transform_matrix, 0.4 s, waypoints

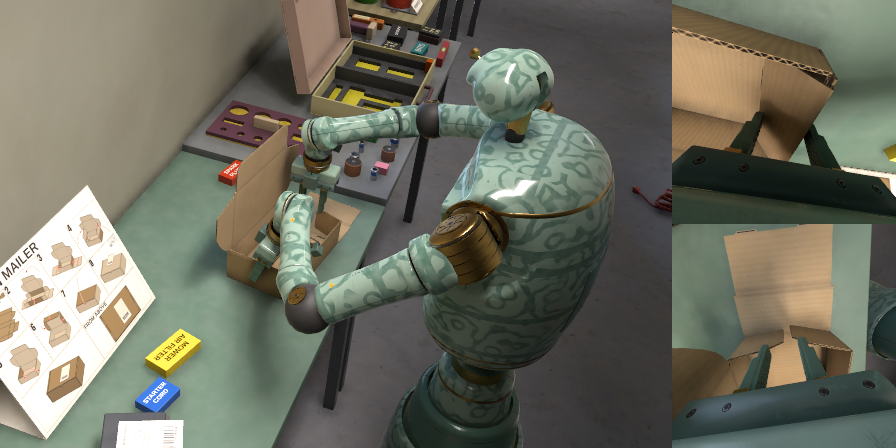R 517 -163 881, 1 -1 -100, -99 -11 -1, 38. L 521 84 855, 34 -3 -94, 0 100 -3, 56. Base. Camera -122 1382 2115, 27 -74 -61, -90 -42 11
right matrix: 0.114 -0.993 0.013 0.517 -0.993 -0.114 -0.007 -0.163 0.008 -0.012 -1.000 0.881; gripper: 0.038
left matrix: -0.940 0.004 0.342 0.521 -0.004 1.000 -0.025 0.084 -0.342 -0.025 -0.940 0.855; gripper: 0.056
base: 0.000 0.000 0.000

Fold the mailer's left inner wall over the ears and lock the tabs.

right matrix: 0.111 -0.994 0.000 0.518 -0.994 -0.111 -0.007 -0.164 0.007 0.001 -1.000 0.871; gripper: 0.040
left matrix: -0.867 0.012 0.498 0.522 0.016 1.000 0.003 0.092 -0.497 0.011 -0.867 0.829; gripper: 0.034
